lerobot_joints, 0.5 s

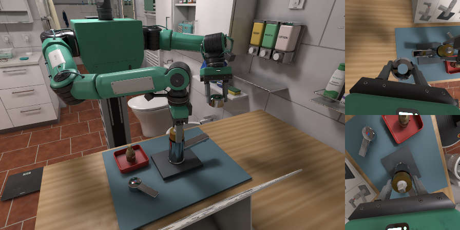R joints 78 1 -69 59 -111 101 164, 698 49 142, -1 0 -100, -94 35 0, 57. L joints 84 49 -75 102 -105 81 34, 669 243 217, 38 -13 -92, -31 -95 0, 56. Torso joints 684. Base. Camera 1172 -239 531, -76 43 -49, 49 87 1
{"right_j1.pos": 78.2, "right_j2.pos": 0.6, "right_j3.pos": -68.9, "right_j4.pos": 58.7, "right_j5.pos": -111.3, "right_j6.pos": 101.1, "right_j7.pos": 164.1, "right_grip.pos": 51, "left_j1.pos": 84.0, "left_j2.pos": 49.3, "left_j3.pos": -74.9, "left_j4.pos": 101.9, "left_j5.pos": -105.0, "left_j6.pos": 81.2, "left_j7.pos": 33.7, "left_grip.pos": 51, "t1.pos": 684.5, "forward.pos": 0.0, "left.pos": 0.0, "turn_left.pos": 0.0}

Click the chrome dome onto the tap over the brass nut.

{"right_j1.pos": 80.2, "right_j2.pos": 1.4, "right_j3.pos": -73.0, "right_j4.pos": 58.7, "right_j5.pos": -107.4, "right_j6.pos": 98.8, "right_j7.pos": 118.0, "right_grip.pos": 51, "left_j1.pos": 84.0, "left_j2.pos": 49.3, "left_j3.pos": -74.9, "left_j4.pos": 101.9, "left_j5.pos": -105.0, "left_j6.pos": 81.2, "left_j7.pos": 33.7, "left_grip.pos": 42, "t1.pos": 684.5, "forward.pos": 0.0, "left.pos": 0.0, "turn_left.pos": 0.0}
